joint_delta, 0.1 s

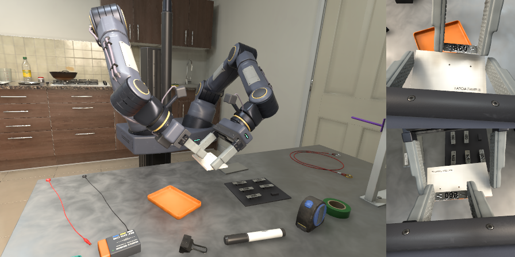R joints 14 36 -5 87 39 63 63, 540 -197 130, 16 75 -64, 98 -21 -1, 44. L joints -23 66 -3 58 39 60 81, 556 -176 112, -15 -75 -65, -98 20 0, 99. Torso joints 472. Camera 1005 -535 342, -80 55 -26, 56 83 4

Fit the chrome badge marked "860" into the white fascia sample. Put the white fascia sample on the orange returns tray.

R489500503508503487506490 L500500500500500500500490
